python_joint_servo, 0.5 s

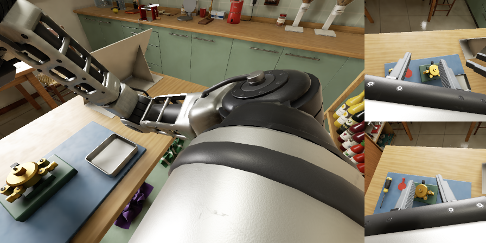R joints 57 10 -24 116 -150 113 23, 513 -88 326, 70 26 -67, 34 -94 0, 44. L joints 109 41 -79 110 -105 77 52, 513 92 391, 70 -26 -67, -35 -94 0, 57. Torso joints 462. Base. Head -61 46. Camera 79 -70 476, 34 -61 -72, -88 -48 0
right.servo_j([1.003, 0.179, -0.415, 2.017, -2.616, 1.967, 0.405])
right.gripper.move(0.044)
left.servo_j([1.909, 0.715, -1.372, 1.915, -1.836, 1.339, 0.910])
left.gripper.move(0.057)
torso.move(0.462)
base.move(0.000, 0.000, 0.000)
head.move(-1.069, 0.800)

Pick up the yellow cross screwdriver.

right.servo_j([1.000, 0.184, -0.410, 2.021, -2.612, 1.967, 0.403])
left.servo_j([1.910, 0.708, -1.373, 1.913, -1.839, 1.340, 0.914])
base.move(0.003, 0.000, 0.076)
